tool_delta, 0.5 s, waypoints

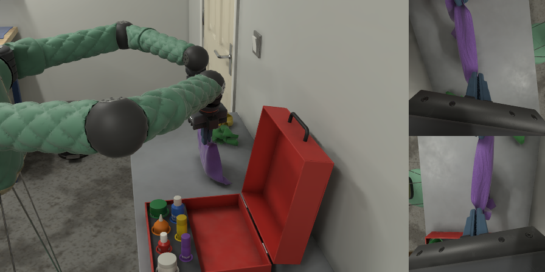R 11 663 1304, -4 97 24, 91 -6 41, 2. L -16 662 1461, 4 97 -24, -96 11 25, 2. Base. Camera 831, 0 45 90, 100 -1 0

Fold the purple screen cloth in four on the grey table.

R501444552500499499503 L511556552500499500501 B500500500
